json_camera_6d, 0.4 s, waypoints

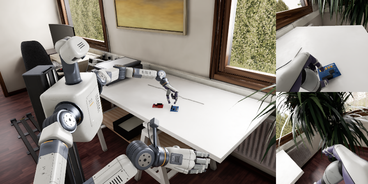R 188 221 752, 45 19 87, 88 9 -47, 96, tips 15 -12 123, 21 106 124, 4 106 125, -13 107 122, -28 104 102. L 255 75 1550, -7 100 -3, -96 -5 28, 13, tips 15 -27 124, 15 -67 126, 6 -44 74, -10 -40 66, -22 -39 59. Base. Camera 1526, -7 -90 -42
{"right": {"position": [0.188, 0.221, 0.752], "rotation": [0.168, -0.978, 0.121, 0.878, 0.093, -0.469], "gripper": 0.096, "thumb": [0.015, -0.012, 0.123], "index": [0.021, 0.106, 0.124], "middle": [0.004, 0.106, 0.125], "ring": [-0.013, 0.107, 0.122], "little": [-0.028, 0.104, 0.102]}, "left": {"position": [0.255, 0.075, 1.550], "rotation": [-0.279, -0.049, -0.959, -0.958, -0.054, 0.282], "gripper": 0.013, "thumb": [0.015, -0.027, 0.124], "index": [0.015, -0.067, 0.126], "middle": [0.006, -0.044, 0.074], "ring": [-0.010, -0.040, 0.066], "little": [-0.022, -0.039, 0.059]}, "base": [0.000, 0.000, 0.000]}

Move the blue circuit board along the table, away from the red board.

{"right": {"position": [0.188, 0.221, 0.752], "rotation": [0.168, -0.978, 0.121, 0.878, 0.093, -0.469], "gripper": 0.096, "thumb": [0.015, -0.012, 0.123], "index": [0.021, 0.106, 0.124], "middle": [0.004, 0.106, 0.125], "ring": [-0.013, 0.107, 0.122], "little": [-0.028, 0.104, 0.102]}, "left": {"position": [0.254, 0.105, 1.550], "rotation": [-0.287, -0.049, -0.957, -0.956, -0.056, 0.290], "gripper": 0.008, "thumb": [0.015, -0.031, 0.124], "index": [0.015, -0.061, 0.126], "middle": [0.006, -0.043, 0.074], "ring": [-0.010, -0.040, 0.065], "little": [-0.021, -0.040, 0.059]}, "base": [0.000, 0.000, 0.000]}
